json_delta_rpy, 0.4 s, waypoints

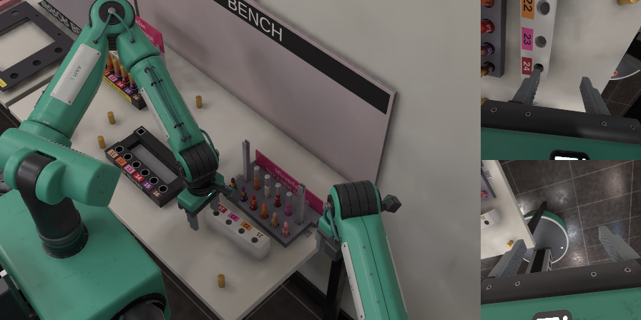R 459 -295 282, 0 0 -100, 0 -100 0, 110. L 390 80 88, 0 0 -100, -98 -18 0, 61. Camera -82 -697 1434, 38 50 -78, 78 -63 -3

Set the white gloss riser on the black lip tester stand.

{"right": {"position": {"x": 0.6, "y": -0.8, "z": -0.5}}, "left": {"position": {"x": 53.6, "y": -56.6, "z": -0.3}, "rotation": {"roll": 0.1, "pitch": 0.0, "yaw": 0.0}}}
